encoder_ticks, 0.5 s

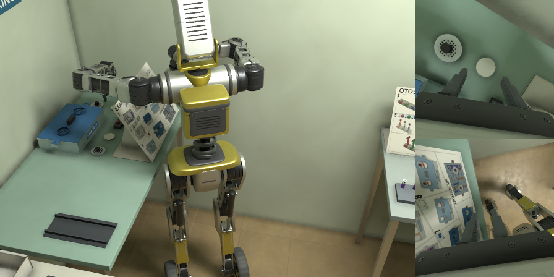R joints 86 8 -83 111 -92 97 -53, 301 40 1021, 0 0 -100, -40 -92 0, 26. L joints 83 50 -102 74 -94 58 14, 559 339 888, 23 -4 -97, -20 -98 -1, 70. Torso joints 461. Base. Camera -1438 293 2105, 78 -17 -61, -23 -97 -1
3022,2137,1099,3316,1004,3153,1445,26,2987,2620,882,2886,983,2711,2208,70,461,0,0,2048

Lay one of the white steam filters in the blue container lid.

3022,2137,1099,3315,1004,3153,1444,26,2970,2607,885,2864,987,2690,2198,70,461,0,0,2048
